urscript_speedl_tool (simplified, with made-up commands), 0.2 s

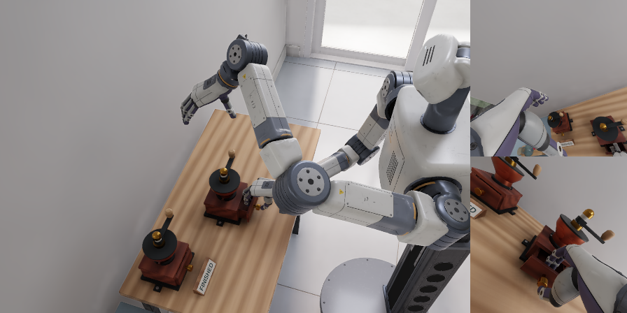R 1 1277 875, -22 97 8, -92 -23 32, 37, tips 15 20 124, 23 72 125, 5 72 125, -10 43 56, -22 42 51. L -110 787 828, 0 100 0, 100 0 -7, 96, tips 15 12 123, 21 -106 124, 4 -106 125, -13 -107 122, -28 -104 102. Base. Camera 1333, -4 76 65, 100 6 0

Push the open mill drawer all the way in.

right: speedl(in_tool([0.000, 0.001, -0.003, 0.00, 0.00, 0.00]), a=5)
right: rq_move(153)
right: set_thumb([0.000, 0.000, 0.000])
right: set_index([0.000, 0.008, 0.000])
right: set_middle([0.003, 0.009, 0.000])
right: set_ring([0.000, -0.006, 0.016])
right: set_little([0.000, -0.011, 0.020])
left: speedl(in_tool([0.000, 0.000, 0.000, 0.00, 0.00, 0.00]), a=5)
left: rq_move(0)
left: set_thumb([0.000, 0.000, 0.000])
left: set_index([0.000, 0.000, 0.000])
left: set_middle([0.000, 0.000, 0.000])
left: set_ring([0.000, 0.000, 0.000])
left: set_little([0.000, 0.000, 0.000])
set_base([0.000, 0.000, 0.00])
